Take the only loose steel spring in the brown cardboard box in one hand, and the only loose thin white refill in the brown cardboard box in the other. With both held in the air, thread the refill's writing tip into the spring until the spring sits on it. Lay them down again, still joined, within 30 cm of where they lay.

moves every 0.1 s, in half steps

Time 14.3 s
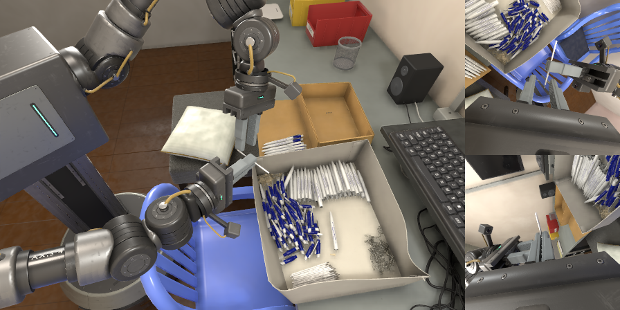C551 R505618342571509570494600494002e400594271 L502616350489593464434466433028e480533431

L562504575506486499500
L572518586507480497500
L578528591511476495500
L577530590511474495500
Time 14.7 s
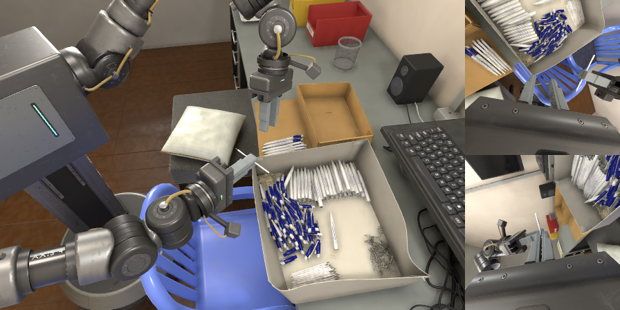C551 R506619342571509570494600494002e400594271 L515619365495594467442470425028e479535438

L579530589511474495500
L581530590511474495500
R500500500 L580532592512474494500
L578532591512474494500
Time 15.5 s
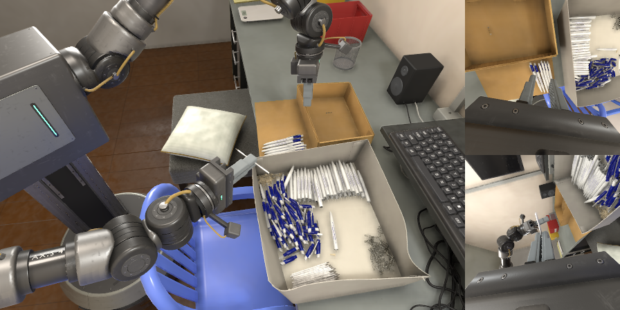C551 R506619342571509570494600494002e400594271 L548632404511598482472485405028e483543442

L578528591511474495500
L578530591511474495500
L579534586512474494500
L576544584512474494500
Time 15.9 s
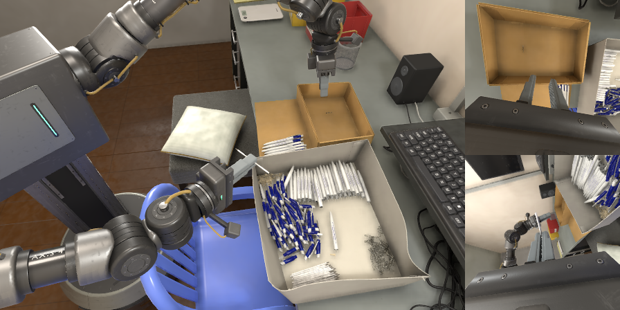C551 R505619342571509570494600494002e400594271 L564638422516598491490493401028e489550439

L566562573509474494500
L557580559509476494500
L544592538509480494500
L530592520508484496500
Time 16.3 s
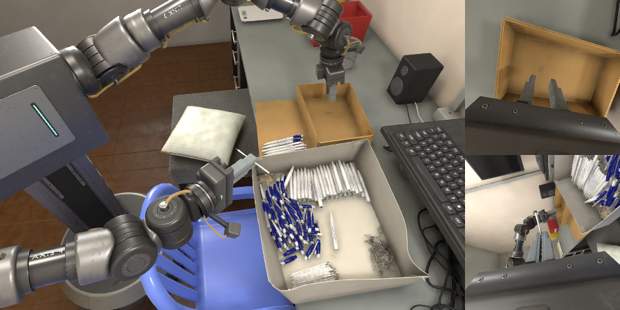C551 R506619342571509570494600494002e400594271 L575654433520598500505499400028e497563434

L517580507
L510562502501496498500
L506542499
L503526499
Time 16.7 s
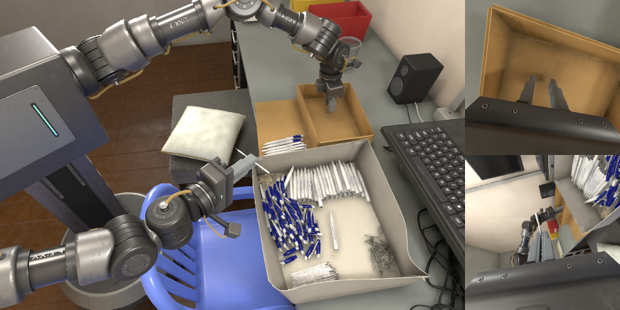C551 R506619342571509570494600494002e400594271 L577666433520598502508500400028e501572432

L501512498
hold
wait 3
L498500499500500500486
L498504499
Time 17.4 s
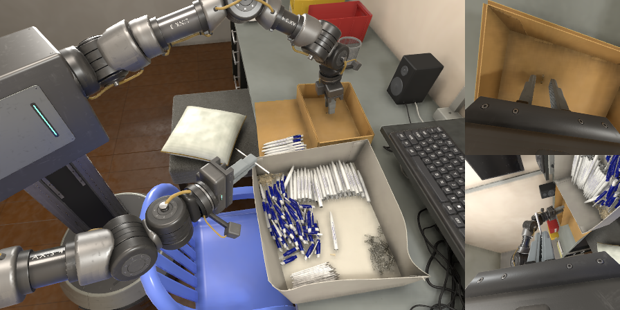C551 R506619342571509570494600494002e400594271 L577667433520598502508500400028e502573432

L498508499
L498510499
L498510499
L498510499
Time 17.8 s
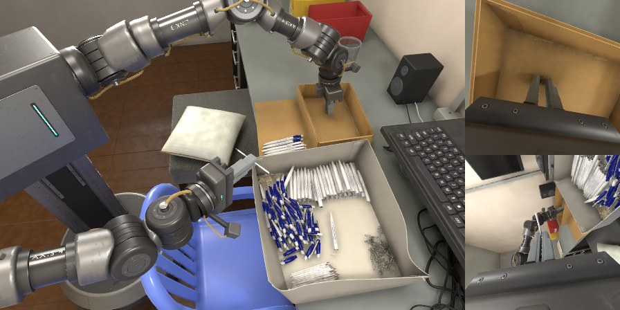C551 R506619342571509570494600494002e400594271 L577669433520598502508500400014e502574431

L498510499
L500508500
L500506500
L500504500
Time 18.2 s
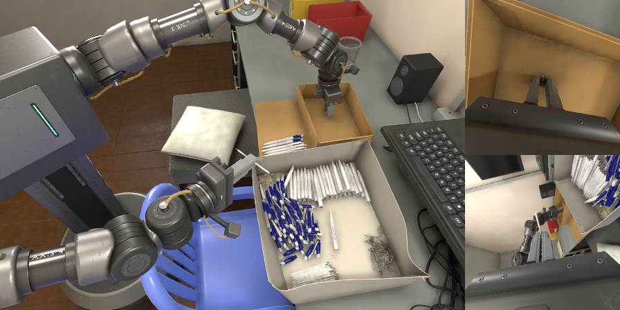C551 R506619342571509570494600494002e400594271 L577671433520598502508500400014e502576431

L497504501
L497506501
L500500500
hold
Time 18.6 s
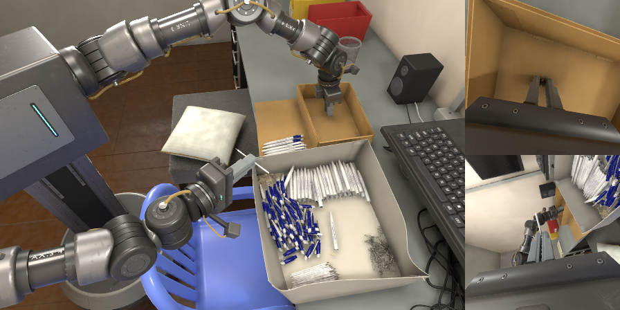C551 R505619342571509570494600494002e400594271 L577671433521598502508500400014e502576431

hold
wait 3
L498500499500500500493
hold
hold
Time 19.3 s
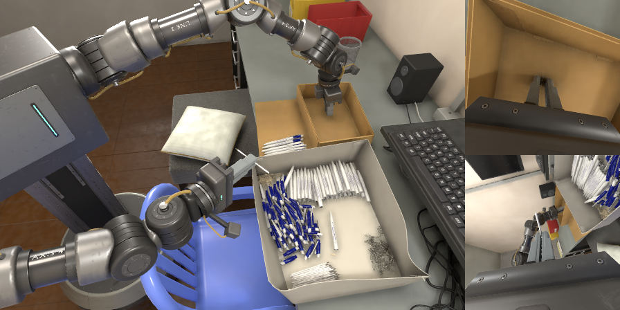C551 R506619342571509570494600494002e400594271 L577671433520598502508500400012e502576431

hold
L500500500500500500497
hold
hold
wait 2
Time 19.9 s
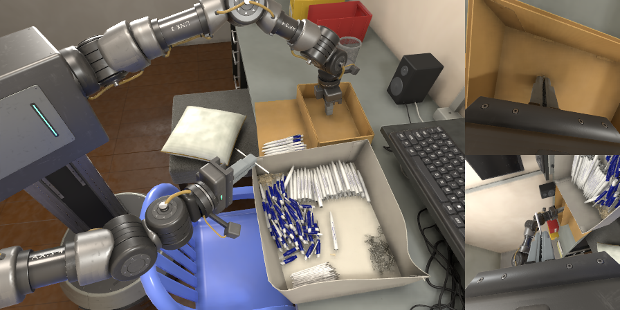C551 R505619342571509570494600494002e400594271 L577671433520598502508500400003e502576431

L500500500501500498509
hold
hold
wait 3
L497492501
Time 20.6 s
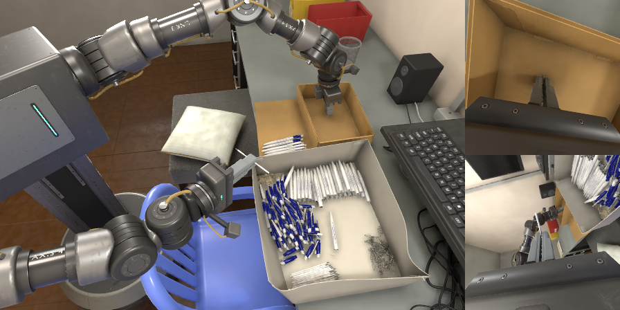C551 R506619342571509570494600494002e400594271 L577671433521598502508501400004e502575431

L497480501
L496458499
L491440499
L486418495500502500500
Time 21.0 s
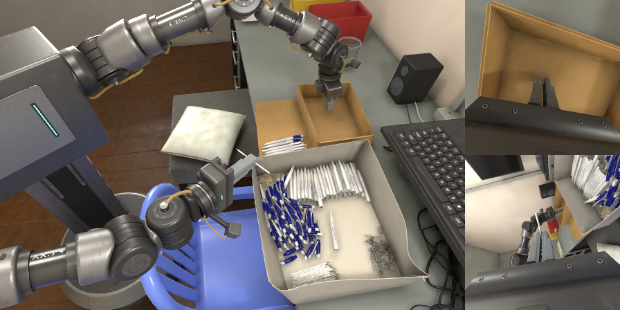C551 R506619342571509570494600494002e400594271 L576664433521598502508500400005e500570433

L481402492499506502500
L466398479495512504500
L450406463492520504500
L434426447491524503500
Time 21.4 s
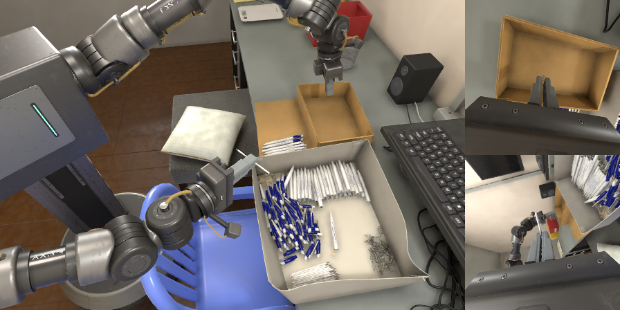C551 R506619342571509570494600494002e400594271 L570645429520598497500497400005e493556437

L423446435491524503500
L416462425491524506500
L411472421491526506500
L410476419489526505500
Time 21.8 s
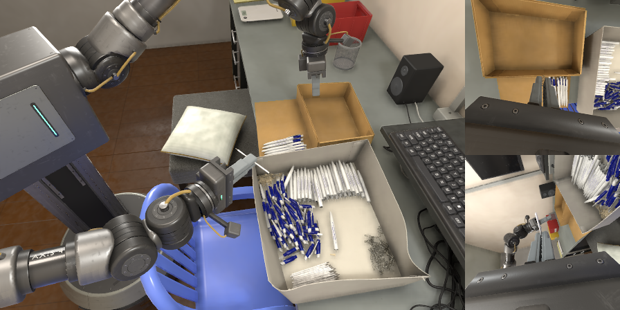C551 R506619342571509570494600494002e400594271 L554636415517598488483491402005e484546444

L412478420489526505500
L412478420489526505500
L410478419489526505500
L410476418488524506500
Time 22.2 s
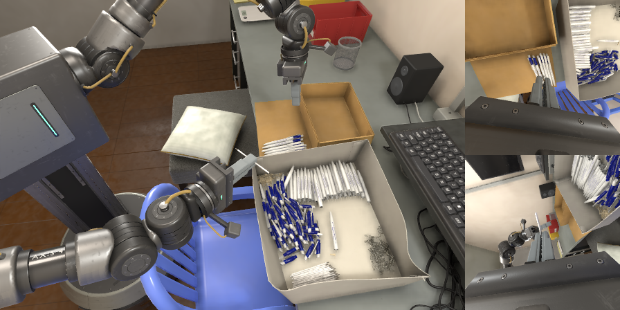C551 R506619342571509570494600494002e400594271 L536631400512597479467484407004e478542449

L410476418490524508500
L411478421491526506500
L411478421489526505500
L409476420489526505500
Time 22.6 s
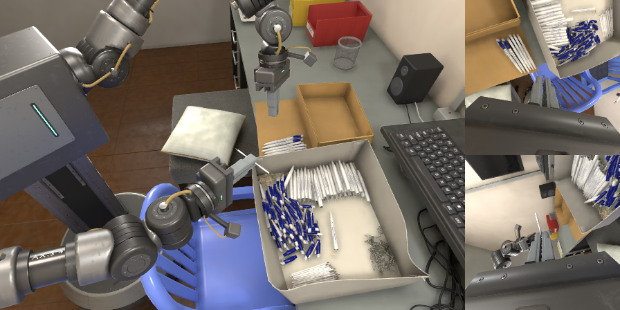C551 R506619342571509570494600494002e400594271 L518627384504596471452477415004e475540450

L411476421489524505500
L412476420489524505500
L414478421489524505500
L421480424489522505500
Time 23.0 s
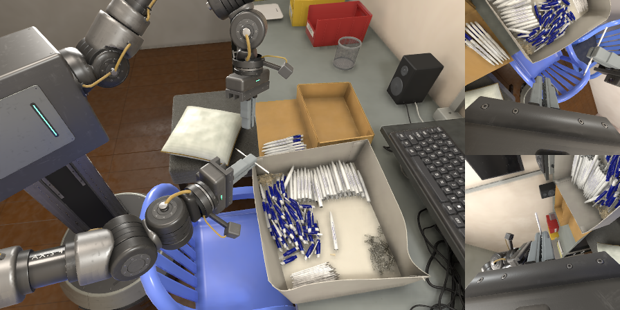C551 R505619342571509570494600494002e400594271 L501622368496594465439470426004e475537448

L434482430492518504500
L457486439495512504500
L479490446496506502500
L496494461
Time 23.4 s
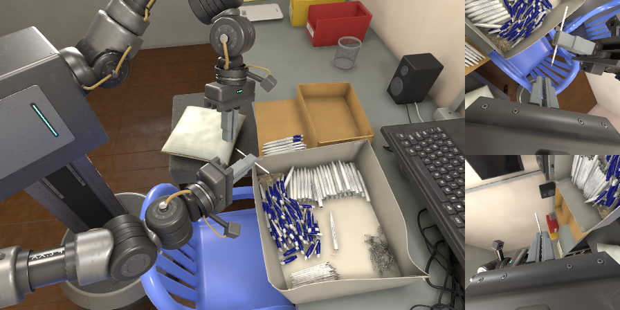C551 R505619342571509570494600494002e400594271 L492619357491592462434467433004e476534441

L506496477
L507498490
L505500496
hold
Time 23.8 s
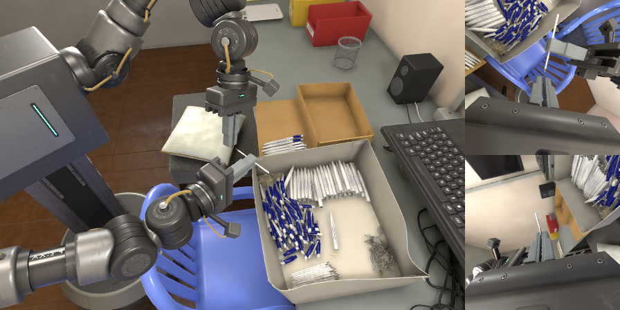C551 R506619342571509570494600494002e400594271 L493619353491592461434466434004e477534438

hold
hold
L501500498
L502500497
L503500495
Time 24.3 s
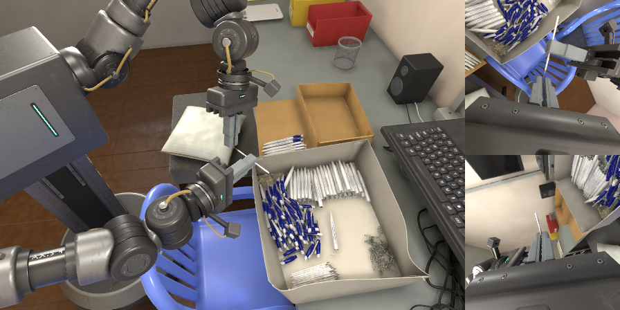C551 R505619342571509570494600494002e400594271 L493619353491592461434466434004e478534437

L505500496
L506500495
L505500493
L503500495
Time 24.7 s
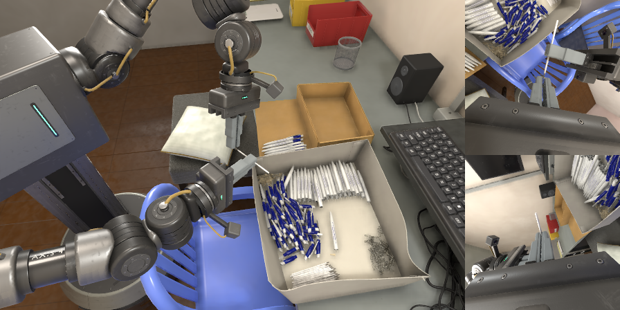C551 R506619342571509570494600494000e400594271 L494619351491592461434466434004e478534436

L503500495
L505498496
L505498496
L503500495
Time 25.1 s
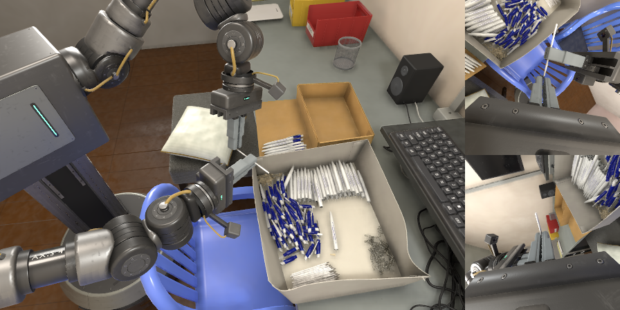C551 R506619342571509570494600494002e400594271 L495619351491592461434466433004e479534435

L503500495
L505500493
L505500493
L506500492
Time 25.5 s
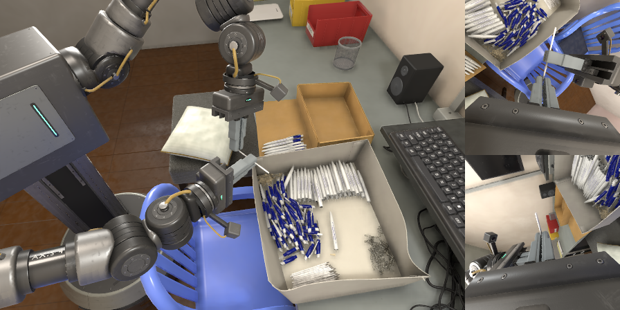C551 R506619342571509570494600494002e400594271 L496619350491592462434466433004e479533434

L508498491
L508498491
L507500493
L506500495
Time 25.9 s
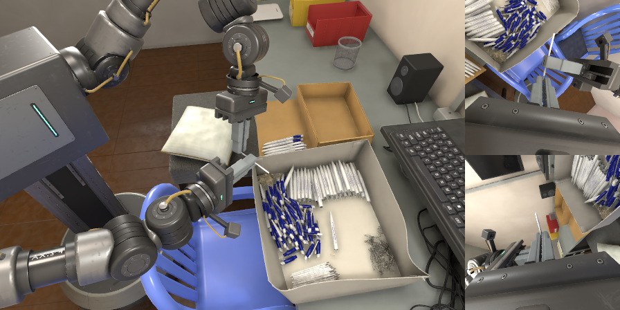C551 R506619342571509570494600494002e400594271 L498619348491592462434466434004e480533432

L506500495
L503500495
L502500497
hold
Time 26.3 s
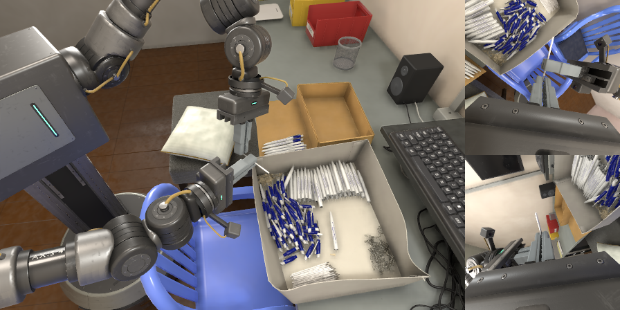C551 R506619342571509570494600494002e400594271 L499619347491592461434466434004e480533431

L501500498
hold
hold
R499498502500500500522
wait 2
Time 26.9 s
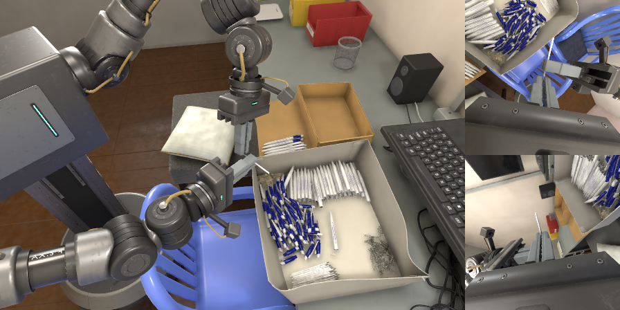C551 R506619342571509570494600494002e400594271 L499619347491592462434466434004e480533431

R500500500
hold
hold
R497500498 L502500504
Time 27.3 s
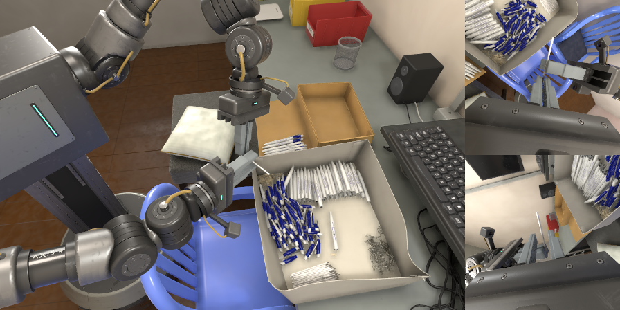C551 R506619342571509570494600494024e400594271 L499619347491592461434466434004e480533431

R492498494 L509500508
R484496484 L518502523
R475492476 L529506539501498498500
R468488468 L535510558504496498500
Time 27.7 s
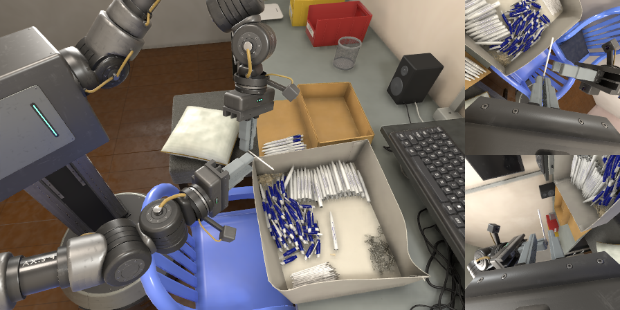C551 R503618339571509570494600494024e397592267 L502619351491592462434466433004e480535434

R463482465 L537516577508492496500
R463478462e472462463 L534520592509488494500
R465476466e474456470 L529522598509486494500e477508555
R474480475 L525524600509484494500
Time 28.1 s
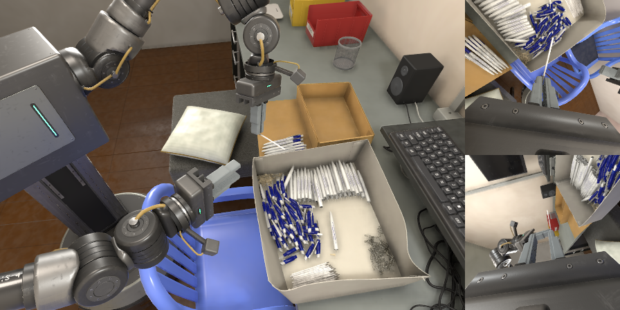C551 R496614332571509570494600494024e392586260 L509623368497594465438471427004e477537444

R483486483 L525524600511484495500
R490492490 L523526601511486495500
L523526601512486494500
L524526602512484494500
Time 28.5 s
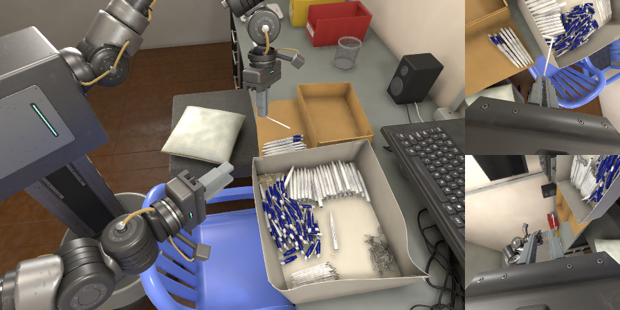C551 R493612330571509570494600494024e390583257 L514628389504596472445478419004e472540454

L523524601512484494500
L523524601511486495500
L523524601509486494500
L524530599509486494500
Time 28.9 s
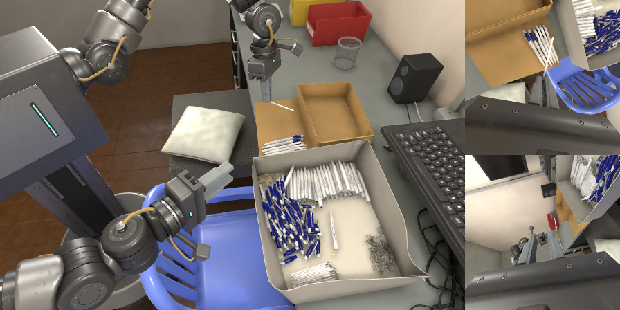C551 R493612330571509570494600494024e390583257 L518633406509597478452485414004e467542462

L522540595510484492500
L520554584512484494500e497516515
L517572567512486494500e512526511
L513584545511486495500e526540508
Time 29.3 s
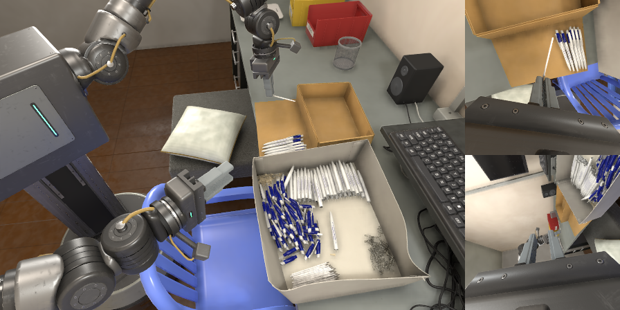C551 R493612330571509570494600494024e390583257 L523644426516598487462493408004e466546466

L508592527509486494500e534550507
L504588512508488496500e536548501
L499576504505492496500
L499562502
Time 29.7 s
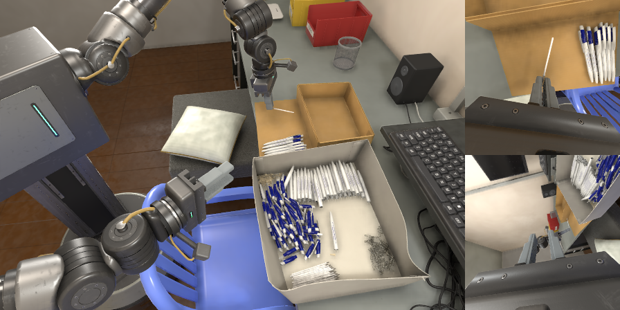C551 R493612330571509570493600494024e390584257 L524662430519598493469499405004e473556467

L498548499501498498500
L500536500
L500524500
L500514500
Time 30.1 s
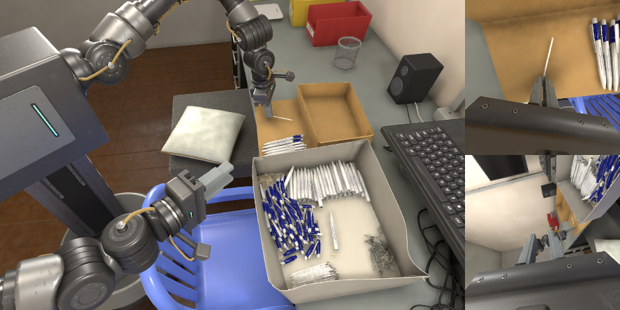C551 R493612330571509570494600494024e390583257 L524670430520598494470500404004e476561467

L498508499
hold
hold
hold
hold
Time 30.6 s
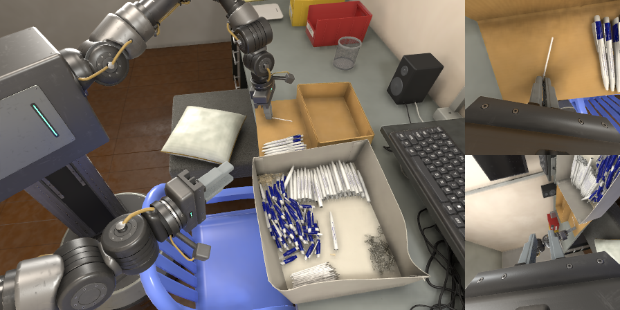C551 R493612330571509570494600494024e390583257 L524671430520598494470500405004e476562467

L500498500500500500514
hold
L500500500
hold
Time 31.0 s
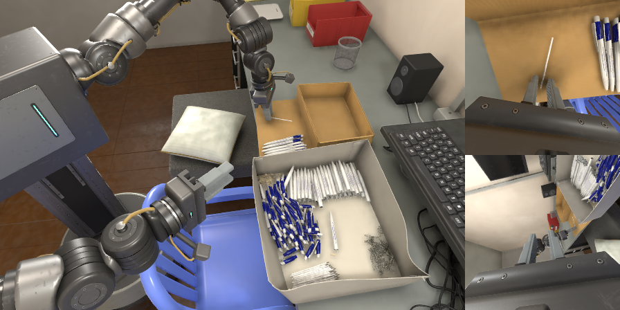C551 R493612330571509570494600494024e390584257 L524671430520598494470500405018e476562467

hold
hold
L500494500
L500486500
L497470501
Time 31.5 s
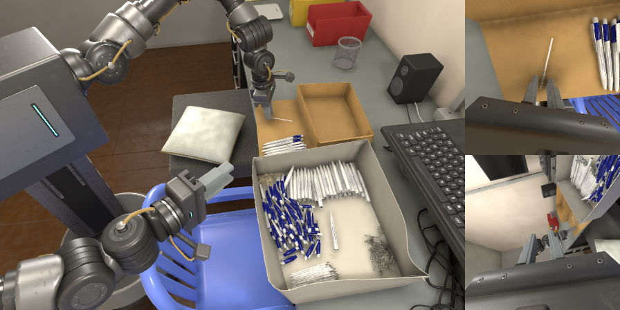C551 R493612330571509570494600494024e390584257 L524669430520598494470500405018e476561467

L493452503
L485434504
L471420507
L464422509
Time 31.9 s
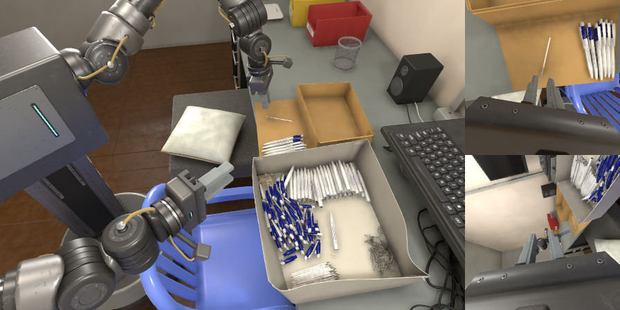C551 R493612330571509570494600494024e390584257 L521658431520598494470500405018e470552467

L462430513
L469448510
L478466507
L489484505
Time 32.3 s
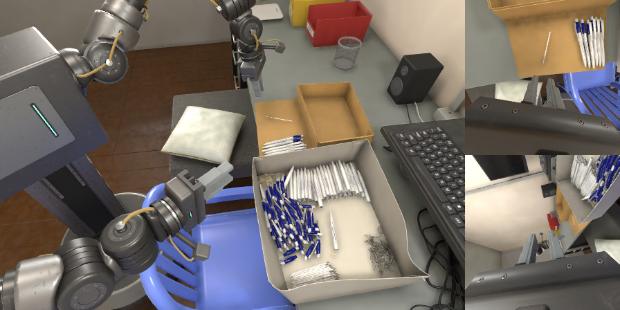C551 R493612330571509570494600494024e390584257 L515647433520598494470500404018e460543468

L496494502
hold
hold
hold
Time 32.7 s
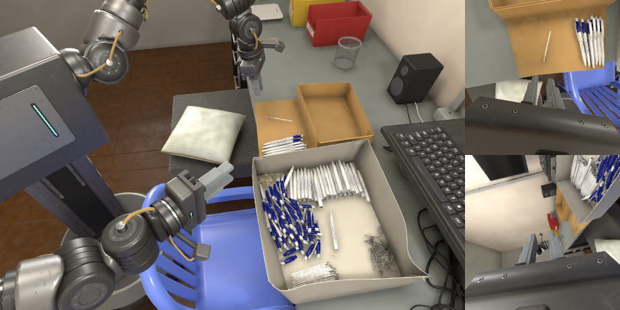C551 R493612330571509570494600494024e390584257 L515646433520598494470500404018e459542468

hold
hold
hold
hold
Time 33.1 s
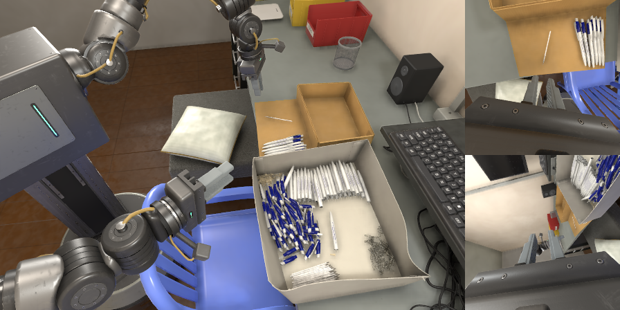C551 R493612330571509570494600494024e390583257 L515646433520598494470500404018e459543468

done
